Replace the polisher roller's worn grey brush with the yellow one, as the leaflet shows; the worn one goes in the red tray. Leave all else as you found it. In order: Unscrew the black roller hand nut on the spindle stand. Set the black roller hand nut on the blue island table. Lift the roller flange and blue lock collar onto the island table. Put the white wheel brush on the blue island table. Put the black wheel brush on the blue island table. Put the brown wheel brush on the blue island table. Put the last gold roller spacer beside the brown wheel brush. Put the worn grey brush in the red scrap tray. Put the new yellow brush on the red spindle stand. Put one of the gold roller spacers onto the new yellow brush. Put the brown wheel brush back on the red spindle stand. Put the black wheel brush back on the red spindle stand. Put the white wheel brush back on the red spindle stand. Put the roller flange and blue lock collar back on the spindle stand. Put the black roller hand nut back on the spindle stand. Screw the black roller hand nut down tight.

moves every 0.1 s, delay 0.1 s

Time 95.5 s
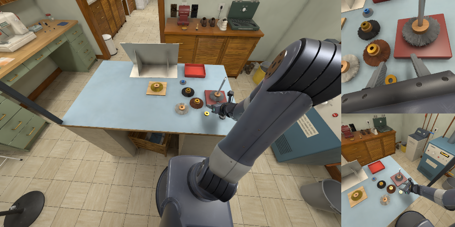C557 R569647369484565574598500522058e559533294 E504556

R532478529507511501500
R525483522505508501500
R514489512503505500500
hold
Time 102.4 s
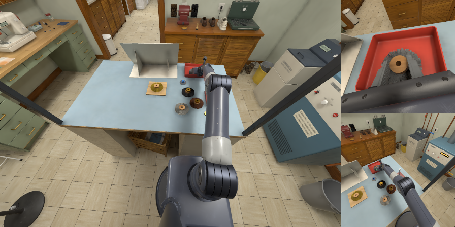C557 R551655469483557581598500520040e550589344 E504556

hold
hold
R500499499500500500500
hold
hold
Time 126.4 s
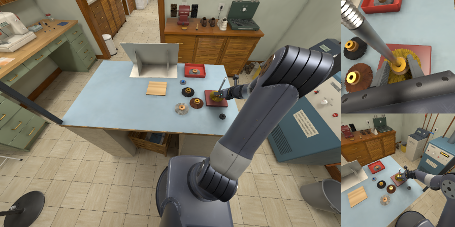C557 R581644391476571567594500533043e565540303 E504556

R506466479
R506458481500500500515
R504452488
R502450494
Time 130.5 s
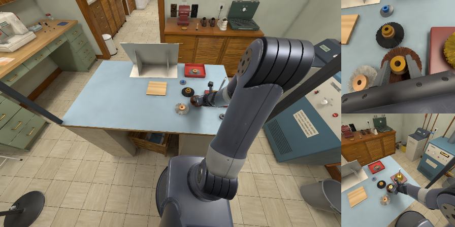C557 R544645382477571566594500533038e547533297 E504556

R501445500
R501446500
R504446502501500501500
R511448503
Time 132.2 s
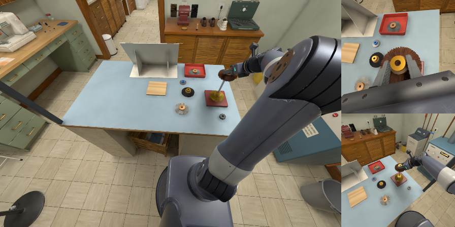C557 R580603392477571567594500533038e555530286 E504556

hold
R499499499
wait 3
R500500499
R500502499
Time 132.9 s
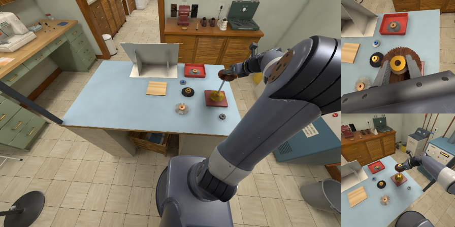C557 R580603392477571567594500533038e554530286 E504556

R500504499
R500505499
R500504499
R500504499
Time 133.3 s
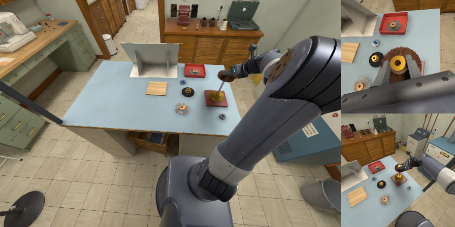C557 R580605392477571567594500533038e555530287 E504556

R500503499
R500502500
hold
hold
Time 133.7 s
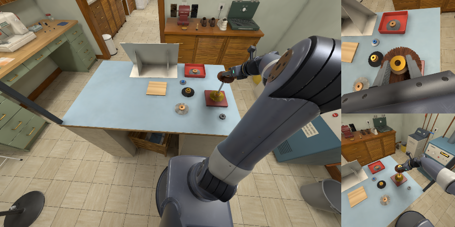C557 R580607392477571567594500533038e555530287 E504556

hold
R500505499
R500512499
R500516499
R500518499
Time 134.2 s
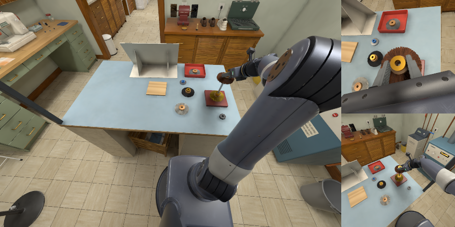C557 R580610392476571567594500533038e556531288 E504556

R500525499
R500534499
R500540499
R500541499
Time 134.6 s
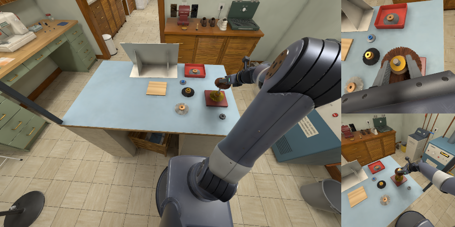C557 R580621392476571567594500533038e558533293 E504556

R500535499
R500526498
R500516499
R500508499
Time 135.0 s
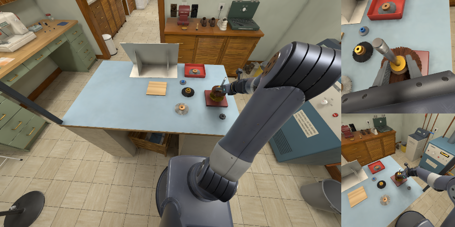C557 R580638392476570567594500533038e563538301 E504556

hold
hold
R499501499499501500514
hold
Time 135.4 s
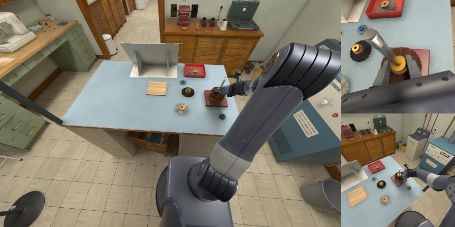C557 R580639392476570567594500533038e563539301 E504556

R500500499500500500500
hold
hold
hold
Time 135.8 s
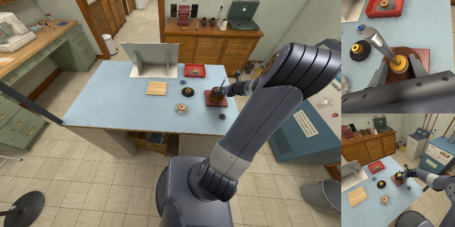C557 R580639392477571567595500532052e563539301 E504556

R503487491
R506473482
R507461478
R506453481500500500506
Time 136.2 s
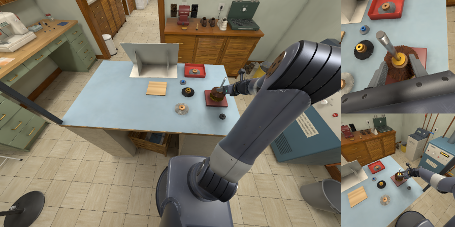C557 R582631387477571567595500532052e562535296 E504556

R503447489
R499446497500499500500
R486454506500498500500
R473466513500496500500
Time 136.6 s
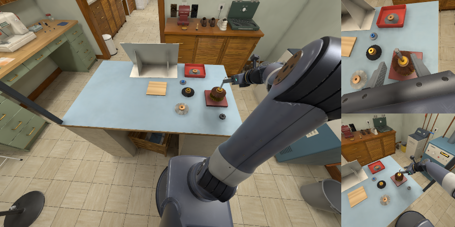C557 R581607384476571567594500533058e553528282 E504556

R462489518500495500500
R456510520500494500500
R453522521500494500500
R454523521501494500500
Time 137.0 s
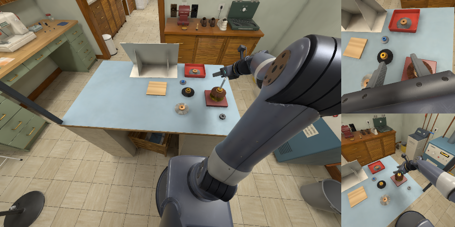C557 R565607392472571564592500540058e550528284 E504556

R454523521501494501500
R455524519500494501500
R458529518500494500500
R462533517500495500500
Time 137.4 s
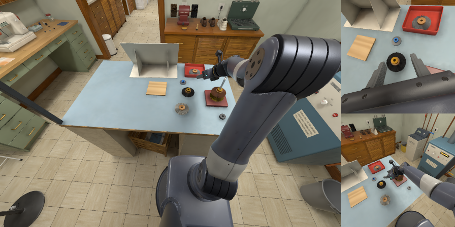C557 R545618401466571562587500549058e548531294 E504556

R470541514500496500500
R480546509501497500500
R490544503
R497535500
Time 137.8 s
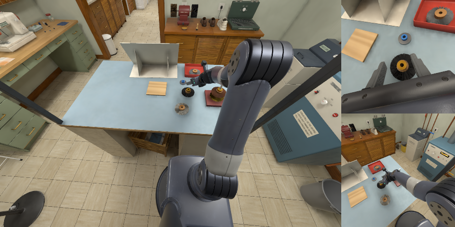C557 R532639406462571560584500554058e545540310 E504556

R500519499
hold
R501499499
hold
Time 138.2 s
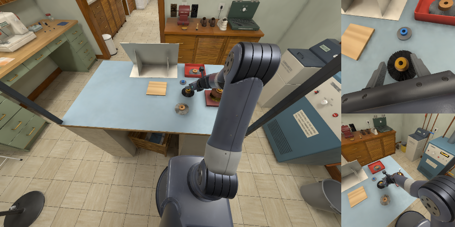C557 R532644406462570560584500554058e546542313 E504556

hold
hold
hold
R501499499
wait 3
R499507501500500500495
R498516503
R498520504
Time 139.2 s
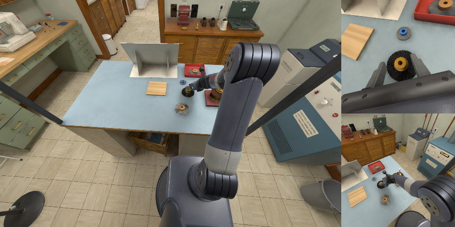C557 R532645407462571560585500553056e546543314 E504556

R497520504
R497518503
R498514502
R499507501
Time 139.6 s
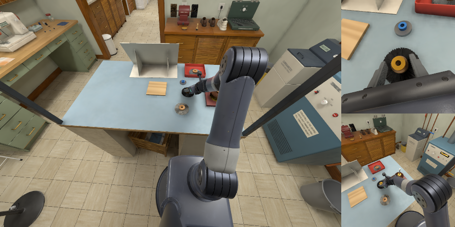C557 R531655409462571560584500553053e546549321 E504556

hold
hold
R501499499500500500478
hold
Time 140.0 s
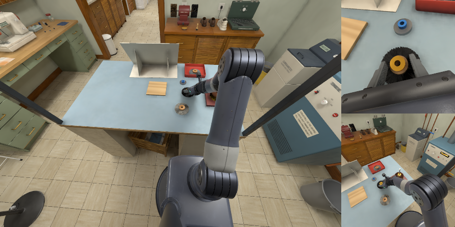C557 R531656409462571560584500554052e546550321 E504556

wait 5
R500499499500500500490
hold
hold
hold
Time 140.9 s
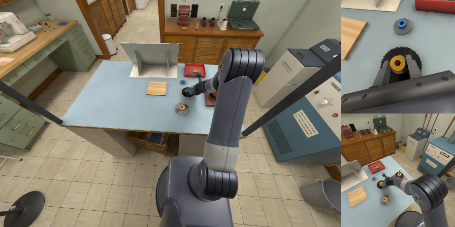C557 R531656409462571560584500554038e546550321 E504556

hold
R500485499
R500470500
R501457499
R503450498
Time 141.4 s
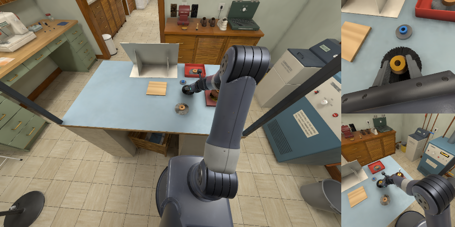C557 R531645409462571560584500553038e545544315 E504556

R507447497500501500500
R512449496
R519452494500502500500
R526455491500504500500
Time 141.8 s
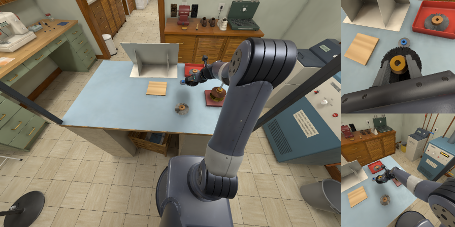C557 R536623408464571560586500552038e546536302 E504556

R532460488500504500500
R537465486500505500500
R541472485500506501500
R545477484501506500500
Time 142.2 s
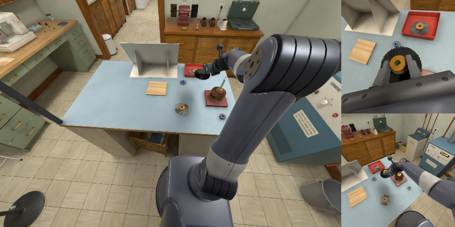C557 R552608402468571563589500545038e548531292 E504556

R546480484501506500500
R546481483500506500500
R546485484500506500500
R544490485500506500500
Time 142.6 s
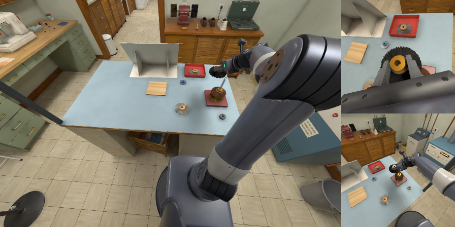C557 R572600395474570566593500536038e552529286 E504556

R529504489
R513515495500502499500
R503513499
R500504499
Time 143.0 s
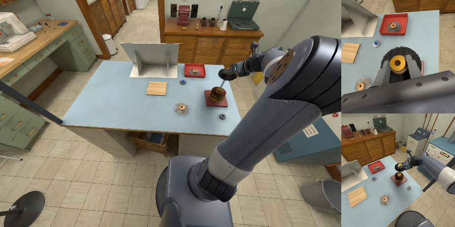C557 R580604392477571567595500533038e554530286 E504556

hold
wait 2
R500501500
R500503500
R500504499
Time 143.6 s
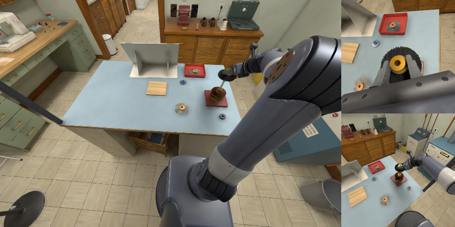C557 R581604392477571567595500533038e554530286 E504556

R500504499
R500504499
R500504499
hold
